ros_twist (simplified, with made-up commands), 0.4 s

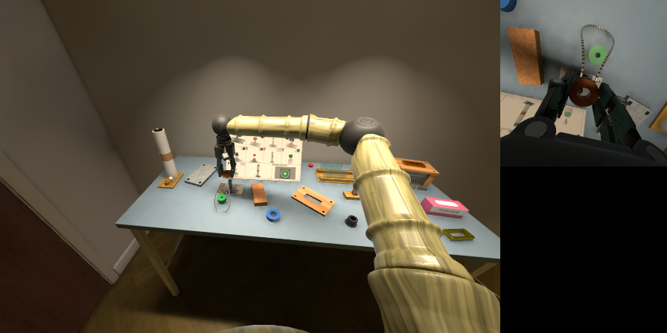R 798 -31 140, 0 1 -100, 31 95 1, 45. Head -11 34. Camera 138 -17 608, 81 -16 -56, -19 -98 0

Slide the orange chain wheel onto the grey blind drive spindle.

twist: {linear: {x: 0.048, y: -0.022, z: -0.083}, angular: {x: 0.00, y: 0.00, z: 0.00}}
gripper: {position: 0.039}
head: {pan: 0.00, tilt: 0.00}
